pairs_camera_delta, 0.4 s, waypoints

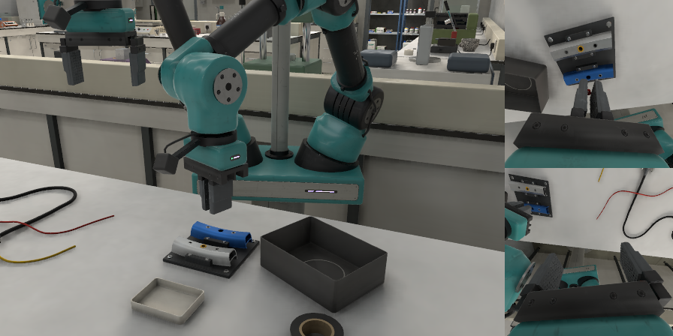R -235 -148 730, 0 94 35, -100 -3 9, 94. L -57 54 718, 1 94 35, -68 -25 69, 9. Camera 380, 0 -94 -35

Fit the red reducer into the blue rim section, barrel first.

R: position x=+0 y=+0 z=+0 | L: position x=+0 y=+12 z=+4 rotation rx=+0.0 ry=+0.0 rz=+0.1 grip=-2
